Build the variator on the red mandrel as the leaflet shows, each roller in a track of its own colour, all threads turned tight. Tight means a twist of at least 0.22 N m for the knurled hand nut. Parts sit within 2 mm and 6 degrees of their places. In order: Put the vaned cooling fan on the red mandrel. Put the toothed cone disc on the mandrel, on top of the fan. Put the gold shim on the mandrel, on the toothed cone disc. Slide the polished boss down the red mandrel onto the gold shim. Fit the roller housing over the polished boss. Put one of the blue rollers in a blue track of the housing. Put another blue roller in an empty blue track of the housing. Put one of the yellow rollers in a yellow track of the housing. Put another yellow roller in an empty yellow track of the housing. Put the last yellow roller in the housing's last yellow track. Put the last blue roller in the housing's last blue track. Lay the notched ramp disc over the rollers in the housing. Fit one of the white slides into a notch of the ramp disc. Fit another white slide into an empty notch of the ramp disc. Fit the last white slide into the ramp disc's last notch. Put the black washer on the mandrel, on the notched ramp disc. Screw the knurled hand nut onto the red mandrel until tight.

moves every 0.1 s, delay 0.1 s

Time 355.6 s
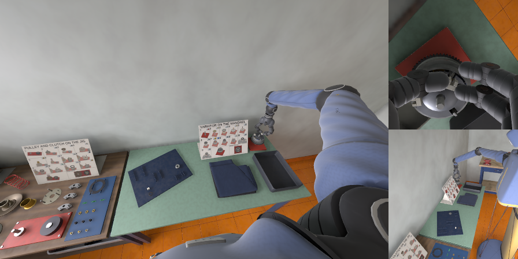C544 R649703453508600496580491441009t500483659i515516665m485513661e637563359

R501500499
R501499500
hold
hold
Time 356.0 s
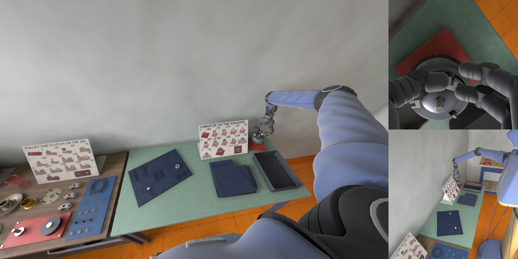C544 R650704454508600495581491441009t500483659i515516665m485513661e635564360

hold
hold
R499499498
R499500498
R499501498501500499500
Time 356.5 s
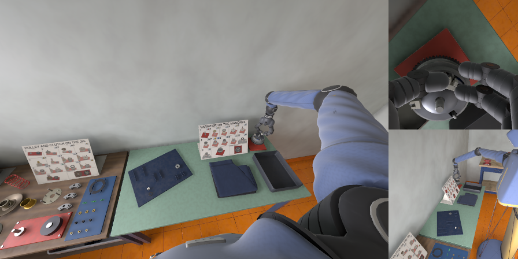C544 R650704454508600495580491441009t500483659i515516665m485513661e635564360

hold
R499500497502500497500
R498500497503500494500
R498500497504500493500
